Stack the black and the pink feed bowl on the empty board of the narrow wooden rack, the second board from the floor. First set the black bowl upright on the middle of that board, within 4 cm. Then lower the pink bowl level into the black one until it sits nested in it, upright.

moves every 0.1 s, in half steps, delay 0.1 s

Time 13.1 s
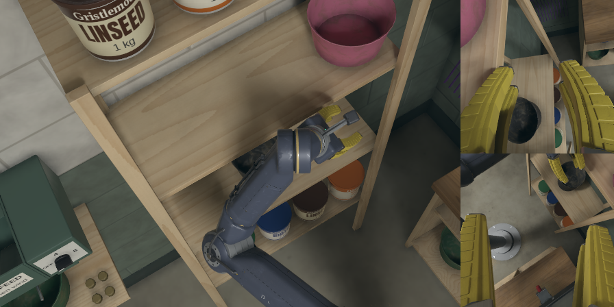C563 R597704361439579506514503599110e673666281 L536771402550565557555527421056e466804344

L524402530e531422553
L523408544503504497500e537428550
L517422565e541440546
L514440582503502497500
L512462591504502496500
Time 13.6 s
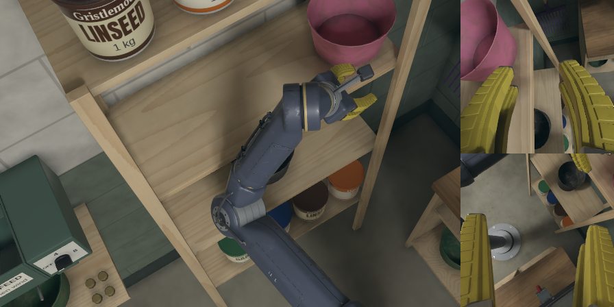C563 R597704361439579507514503599110e673666281 L542745413552564556553527419056e475783358

L507480593504502496500
L504494577504502499500e522484515
L501502555e509490508
L498504528
hold
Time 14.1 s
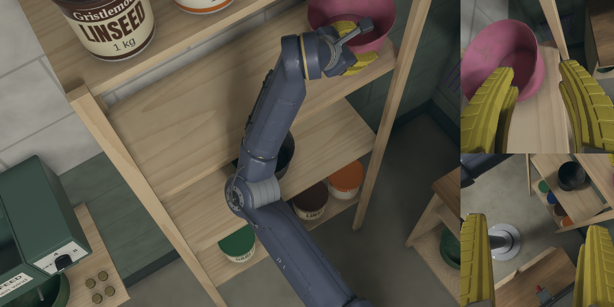C563 R597704361439579507514503599110e673666281 L544739434555562556551528419056e483775364

hold
L500500500
L503504503500500500496
L511520512
L517538522
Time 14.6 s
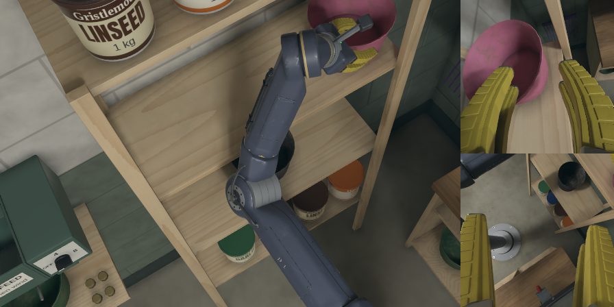C563 R597704361439579506514503599110e673666281 L544740435555562556551529419056e484776365

L524548530
L528548531
L527542530500500500483
L523538525500500500475
L520530520
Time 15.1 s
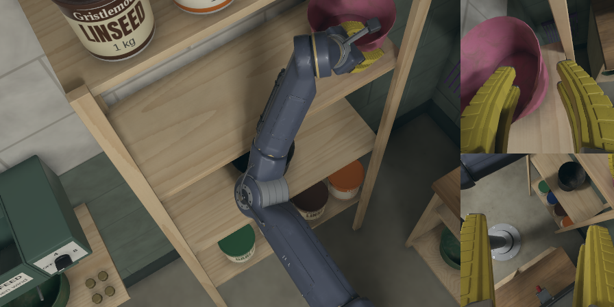C563 R597704361439579507514503599110e673666281 L551752443555562556551528419047e488783367

L516524515e518522508
L508514509
hold
hold
L500498500500500500470
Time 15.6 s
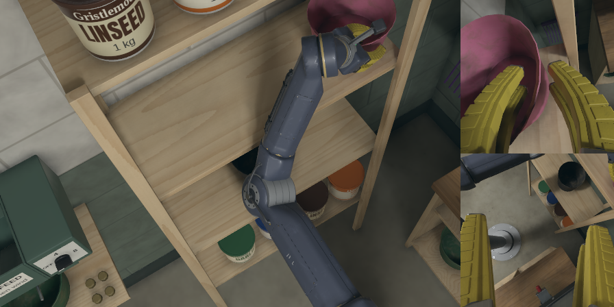C563 R597704361439579506514503599110e673666281 L554757446555562556551528419030e491787368

hold
hold
hold
hold
hold
